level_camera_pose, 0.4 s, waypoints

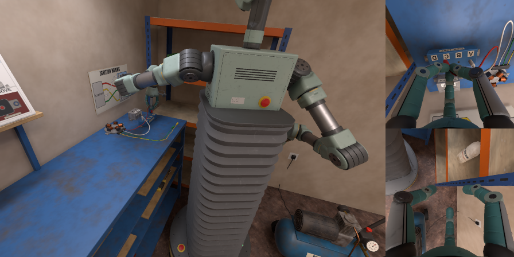R 518 589 907, -30 80 52, 68 -21 71, 59, tips 0 -38 146, 32 19 147, -32 19 147. L -245 471 1102, -9 100 -3, 15 -1 -99, 1, tips 0 7 146, 7 -5 144, -7 -5 146. Base. Camera 1427, 4 48 87, 100 -9 0
R630647477470580552568479571059t500500500i500500500m500500500 L439618525491600497515499401001t500500500i500500500m500500500 B500500500

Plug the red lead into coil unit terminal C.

R629647477469579553568479570060t500499501i500501500m499500500 L432620529479597488503488401000t500496498i499501499m505503497
